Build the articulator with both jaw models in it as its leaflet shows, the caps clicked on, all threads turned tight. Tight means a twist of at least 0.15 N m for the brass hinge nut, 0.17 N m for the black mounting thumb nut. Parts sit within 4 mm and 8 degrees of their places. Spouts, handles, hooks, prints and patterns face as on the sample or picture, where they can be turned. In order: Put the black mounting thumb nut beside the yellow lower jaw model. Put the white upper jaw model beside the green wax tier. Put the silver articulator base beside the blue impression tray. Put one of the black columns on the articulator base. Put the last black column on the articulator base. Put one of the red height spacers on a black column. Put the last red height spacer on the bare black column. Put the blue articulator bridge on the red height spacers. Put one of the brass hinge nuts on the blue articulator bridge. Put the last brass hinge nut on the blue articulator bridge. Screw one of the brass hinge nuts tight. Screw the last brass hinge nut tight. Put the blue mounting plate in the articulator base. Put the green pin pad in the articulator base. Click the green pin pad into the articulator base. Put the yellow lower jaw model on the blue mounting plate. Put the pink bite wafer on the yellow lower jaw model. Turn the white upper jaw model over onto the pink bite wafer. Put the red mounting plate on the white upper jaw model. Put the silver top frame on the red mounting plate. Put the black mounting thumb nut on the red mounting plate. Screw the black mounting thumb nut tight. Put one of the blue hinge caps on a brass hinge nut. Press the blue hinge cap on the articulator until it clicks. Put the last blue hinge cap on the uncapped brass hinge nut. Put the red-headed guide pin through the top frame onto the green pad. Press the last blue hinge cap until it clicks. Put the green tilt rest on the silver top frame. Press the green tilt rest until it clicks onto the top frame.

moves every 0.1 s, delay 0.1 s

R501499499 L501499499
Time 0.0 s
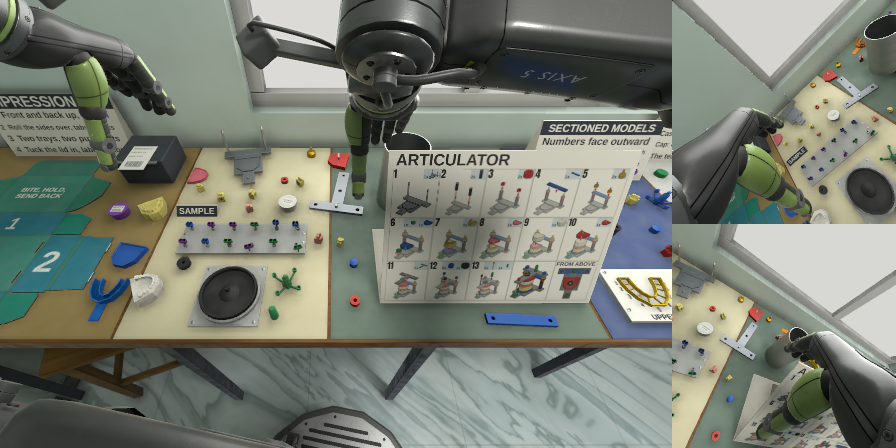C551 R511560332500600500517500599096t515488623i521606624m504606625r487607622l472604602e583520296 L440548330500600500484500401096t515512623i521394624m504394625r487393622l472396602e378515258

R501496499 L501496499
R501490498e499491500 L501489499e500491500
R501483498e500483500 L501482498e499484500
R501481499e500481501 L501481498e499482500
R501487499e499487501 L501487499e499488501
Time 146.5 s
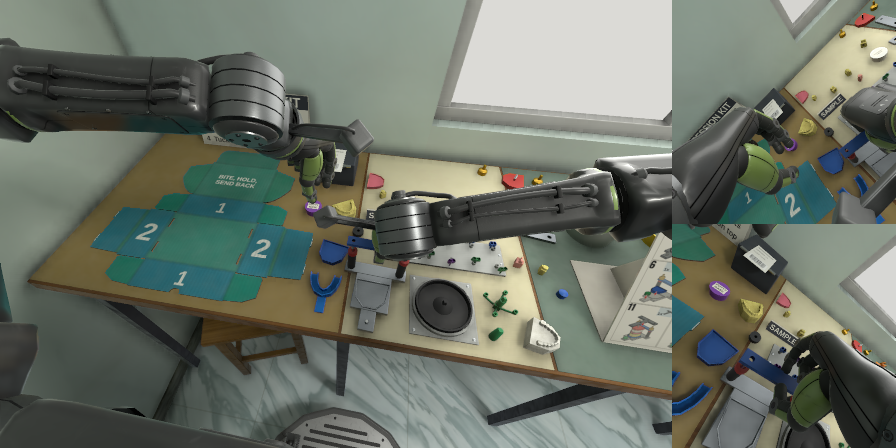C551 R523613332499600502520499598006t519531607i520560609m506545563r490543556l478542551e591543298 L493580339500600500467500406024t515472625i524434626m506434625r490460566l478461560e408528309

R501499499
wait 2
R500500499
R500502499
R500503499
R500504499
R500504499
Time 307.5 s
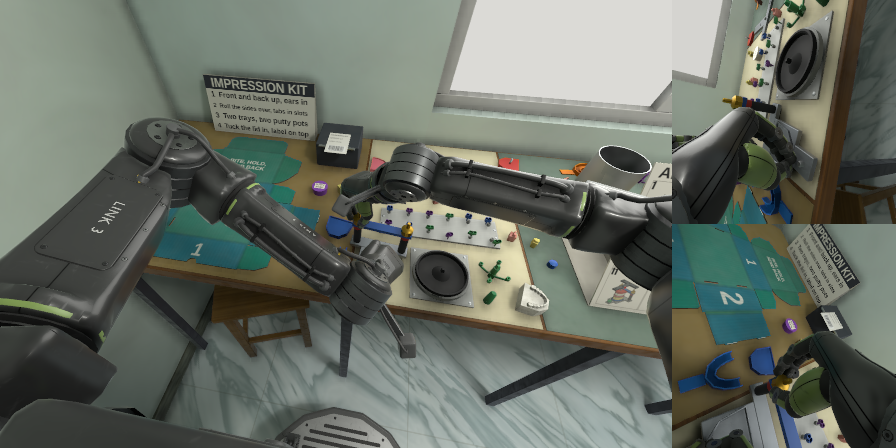C551 R512613351503600503449499586018t517530624i524560624m507565626r491540558l478541552e592560297 L518631326473590533425501434000t510461623i522458620m506449624r490459561l478460555e448556323

hold
Rm500500499
R501499499m500499500
R502499500500500499500t499499501i500502501m500500501r500500502l501499502
R502499500t498497501i500501501m500491501r499500508l501498507
Rt499506499i499498500m500497499r499500506l501498506
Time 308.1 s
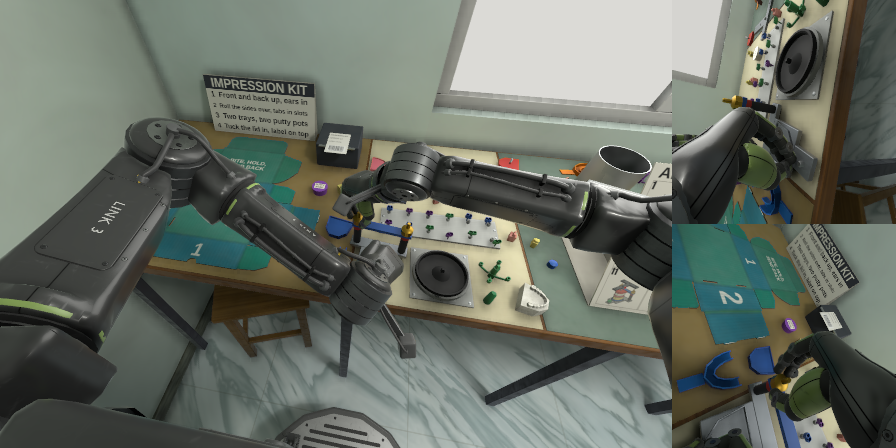C551 R513612352504600503449499586021t516529623i524563625m506566625r491540558l478541553e593560296 L518631326473590533425501434000t510461623i522458620m506449624r490459561l478460555e448556323

Rt501516496i498493498m499494497r500501501l500500501
Rt502522493i498489497m499492495r500500497
Rm499491496r500500497l501500497
Ri498489497m500490496r500500497l501501498
R500499500500504500500l501501498
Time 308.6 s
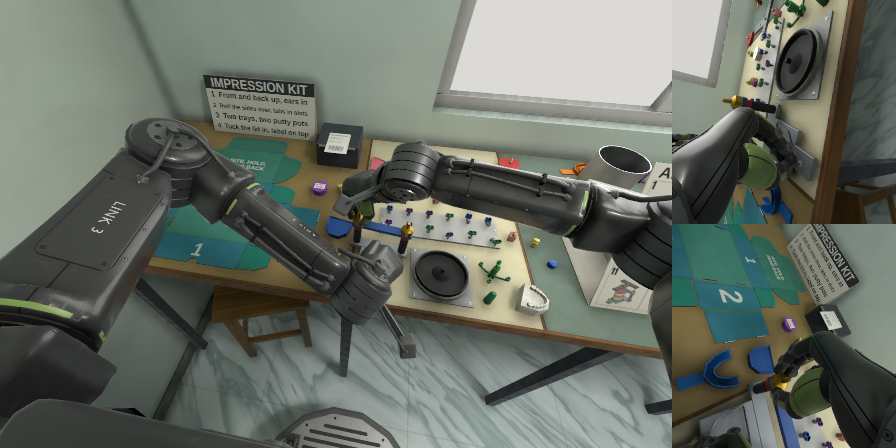C551 R513612351504600503449500586016t515532623i524562625m506564625r490540561l479540556e593560296 L518631326473590533425501434000t510461623i522458620m506449624r490459561l478460555e448556323

R500499500500510500500i498489496r500501497l500500498
R500499500500513500500t502519494l500500498
R500499500500514500500t503520493i498489496m499489496r500501497l500500498
R500499500500514500500t504524492i498488496m499487495l500501498
R500499501500514500500t506527490i498486495m499486494
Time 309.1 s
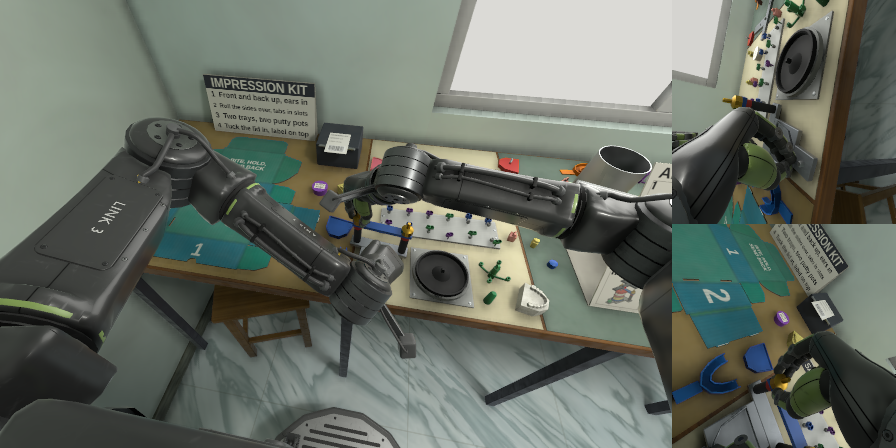C551 R513612351504600502467500594016t512532623i524561625m506564625r490541557l479541552e589561298 L518631326473590533425501434000t510461623i522458620m506449624r490459561l478460555e448556323

R501499501500514499500t508528489m500485494r499501499l500501499
R501499501500514499500t508528488e489498505
R501499501500514500500m500485493r499502499
R501499501501514500500
R501499501501514500500t510528489m499484493
